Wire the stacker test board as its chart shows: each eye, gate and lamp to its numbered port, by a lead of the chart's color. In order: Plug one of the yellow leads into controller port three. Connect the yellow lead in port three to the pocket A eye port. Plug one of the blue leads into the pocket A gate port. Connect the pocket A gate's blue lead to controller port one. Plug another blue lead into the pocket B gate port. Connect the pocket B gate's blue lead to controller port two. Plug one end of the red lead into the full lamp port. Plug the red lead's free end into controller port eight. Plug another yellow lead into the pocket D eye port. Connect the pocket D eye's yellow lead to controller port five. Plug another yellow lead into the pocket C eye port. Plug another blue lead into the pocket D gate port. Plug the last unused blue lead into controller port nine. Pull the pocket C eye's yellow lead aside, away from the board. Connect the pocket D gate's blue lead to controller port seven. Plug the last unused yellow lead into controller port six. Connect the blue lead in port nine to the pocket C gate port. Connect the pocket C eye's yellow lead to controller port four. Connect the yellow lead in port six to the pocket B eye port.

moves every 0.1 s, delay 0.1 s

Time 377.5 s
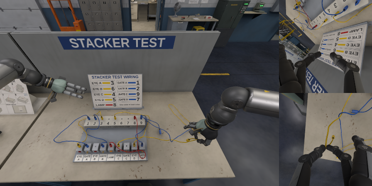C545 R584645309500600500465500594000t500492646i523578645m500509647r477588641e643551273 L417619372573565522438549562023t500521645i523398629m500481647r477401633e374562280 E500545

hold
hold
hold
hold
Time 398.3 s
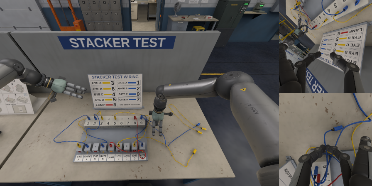C545 R536679352500600500500500400000t500492646i523593637m500506647r477593637e587562318 L417619371573565522438549562023t500521645i523398629m500481647r477401633e374562280 E500545

R501499499500499500500
R503496506500497499500i500496502r500497502
R506492516500495498500i500496502r500497502
R507490521500495498500i500495503
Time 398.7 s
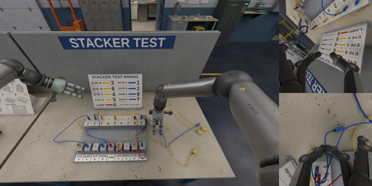C545 R537677356502600500504500400000t500492646i523587641m500506647r477588641e585561319 L417619371573565522438549562023t500521645i523398629m500481647r477401633e374562280 E500545

R507490522501494497500i500495503
R508489522501493496500i500495502
R510488520501492496500i500497501
R511488517501492496500i500498501
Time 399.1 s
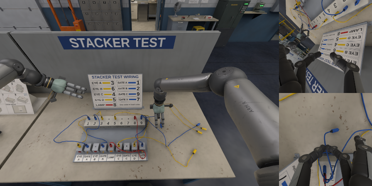C545 R540673365507600501514500401000t500492646i523581644m500506647r477587641e579558320 L417619371573565522438549562023t500521645i523398629m500481647r477401633e374562280 E500545

R513488515502492495500i500497501e491499501
R514488513502492495500e493499501
R516488511502491495500e494494501
R516488510502491495500
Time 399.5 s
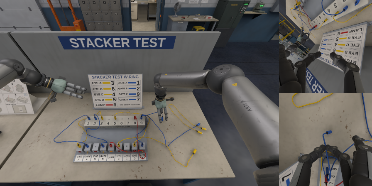C545 R546668372514599504527501404000t500492646i523578645m500506647r477587641e577556320 L417619371573565522438549562023t500521645i523398629m500481647r477401633e374562280 E500545

R516488510502491494500
R515489510502491494500e496501501
R513491509502492495500
R510501504501494497500
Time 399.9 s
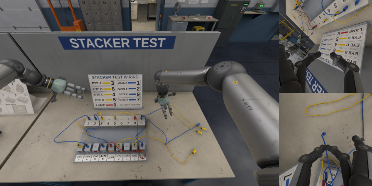C545 R552664377521597509540500408000t500492646i523578645m500506647r477587641e577555320 L417620371573565522438549562023t500521645i523398629m500481647r477401633e374563280 E500545

R505509501501496499500
R502514499
R500515498500498500500e496519500
R496515495e495520500
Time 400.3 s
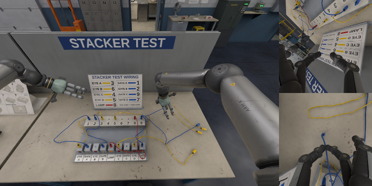C545 R553668378522597511543500410000t500492646i523578645m500506647r477587641e576557321 L417620371573565522438549562023t500521645i523398629m500481647r477401633e374563280 E500545

R492515493
R488515492
R487515491
R487515491
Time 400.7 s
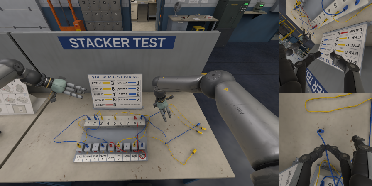C545 R548675375522597511544500410000t500492646i523578645m500506647r477587641e574563320 L417619371573565522438549562023t500521645i523398629m500481647r477401633e374562280 E500545

R487514492
R487515491
R487515492
R488515491
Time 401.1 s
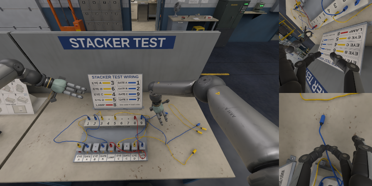C545 R541683372522597511544500410000t500492646i523578645m500506647r477587641e568569320 L417619371573565522438549562023t500521645i523398629m500481647r477401633e374562280 E500545

R489513492
R494507495
R498502497
hold
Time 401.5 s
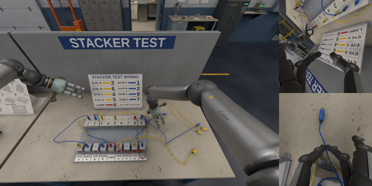C545 R538687370522597511544500410000t500492646i523578645m500506647r477587641e565572319 L417619371573565522438549562023t500521645i523398629m500481647r477401633e374562280 E500545

hold
hold
hold
R506494492500498500500
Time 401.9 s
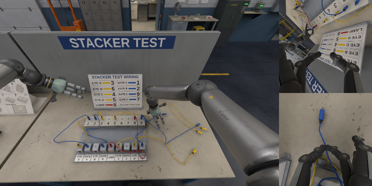C545 R538687370522597511544500410000t500492646i523578645m500506647r477587641e565572319 L417619371573565522438549562023t500521645i523398629m500481647r477401633e374562280 E500545

R510488486500496499500e521494500
R512486484501495499500e525494500
R513487482501495499500
R512490480500495499500
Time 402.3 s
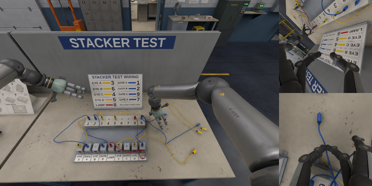C545 R542682364522597513550500413000t500492646i523578645m500506647r477587641e573569320 L417619371573565522438549562023t500521645i523398629m500481647r477401633e374562280 E500545

R510494479500494499500
R510498477500494499500
R509500477500494499500
R508501479500494500500
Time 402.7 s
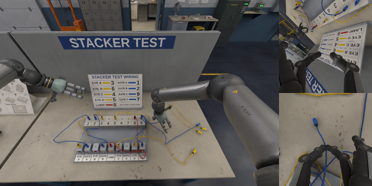C545 R546680354522596516558500419000t500492646i523578645m500506647r477587641e584565319 L417619371573565522438549562023t500521645i523398629m500481647r477401633e374562280 E500545

R507502482500495500500
R505501489
hold
hold
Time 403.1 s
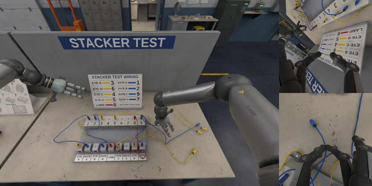C545 R548681350521596517562500421000t500492646i523578645m500506647r477587641e587565318 L417619372573565522438549562023t500521645i523398629m500481647r477401633e374562280 E500545

hold
hold
hold
Rt500520488i500502499m500471481r500502499
Rt500508494i500511494m500487491r500507495
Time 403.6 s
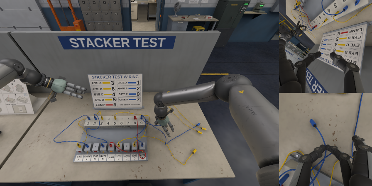C545 R548681350522596517562500421000t500492646i523578645m500506647r477587641e587565318 L417619371573565522438549562023t500521645i523398629m500481647r477401633e374562280 E500545

Rt500493498i500517490m500506498r500511492
R501499499t500488499i500519488m500513500
Rt500487499i500516489m500515500
Rm500512501r500504497
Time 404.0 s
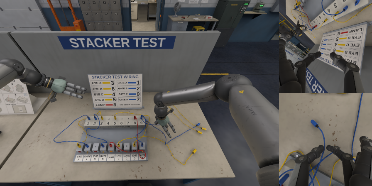C545 R548681350522596516562500421015t500483645i523597633m500516646r477597634e587565318 L417619371573565522438549562023t500521645i523398629m500481647r477401633e374562280 E500545

Rt500495500m500505500r500504496
Rt500499500i500502498m500500501r500504496
Rm500499500r500504496
R501499499
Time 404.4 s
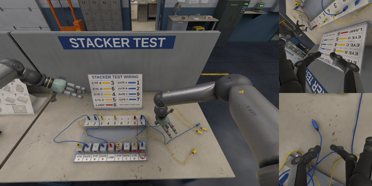C545 R548681350522596517562500421024t500478645i523602630m500520647r477601631e587565318 L417619371573565522438549562023t500521645i523398629m500481647r477401633e374562280 E500545

Rr500502498
hold
hold
R501498499
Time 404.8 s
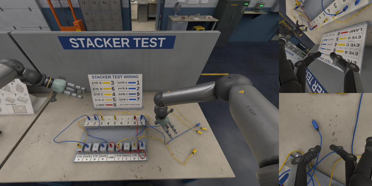C545 R548681350522596517562500421023t500479645i523602629m500520646r477602629e587565318 L417619371573565522438549562023t500521645i523398629m500481647r477401633e374562280 E500545

R502494500501498500500
R503488503503496500500
R506486507505492499500
R508490510506489498500
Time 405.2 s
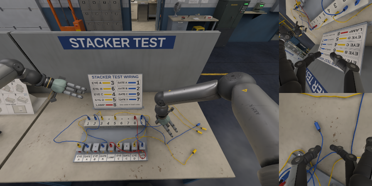C545 R549678351521596520565502424023t500479645i523602629m500520646r477602629e588563318 L417619371573565522438549562023t500521645i523398629m500481647r477401633e374562280 E500545

R508496511507486497500
R508500512508486497500e510503497
R509503512509485497500e514511494
R510505511509486496500e515513494
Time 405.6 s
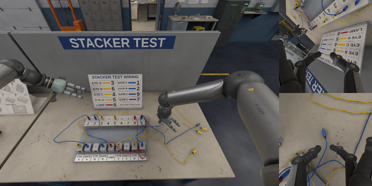C545 R552677358519591537581506442023t500479645i523602629m500520646r477602629e594562316 L417620371573565522438549562023t500521645i523398629m500481647r477401633e374562280 E500545

R509505510509486495500e514513494
R508505510508486495500e515513493
R508508509508487495500e515515492
R507509509509488495500e512514493
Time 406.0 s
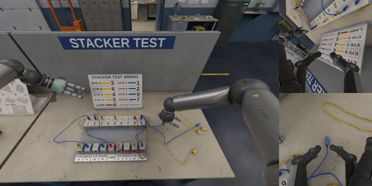C545 R555679363517585549591506459023t500479645i523602629m500520646r477602629e599567314 L417619371573565522438549562023t500521645i523398629m500481647r477401633e374562280 E500545

R507510509508489495500e510514493
R507510508505492496500e509514493
R505508506503496498500e506511495
hold
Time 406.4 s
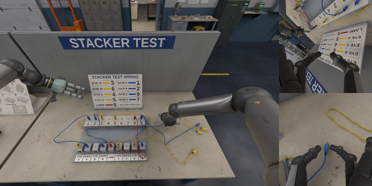C545 R557684367515579559596503472023t500479645i523602629m500520646r477602629e603573311 L417619372573565522438549562023t500521645i523398629m500481647r477401633e374562280 E500545

R501500499501499500500
hold
hold
hold
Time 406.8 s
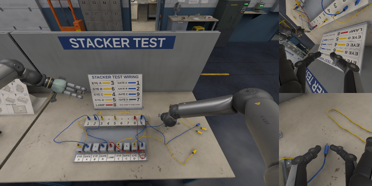C545 R557684367514579560596503473023t500479645i523602629m500520646r477602629e604574310 L417619372573565522438549562023t500521645i523398629m500481647r477401633e374562280 E500545

R500503497500505500500
R499508495500509500500
R498511493500512500500
R498512493500513500500
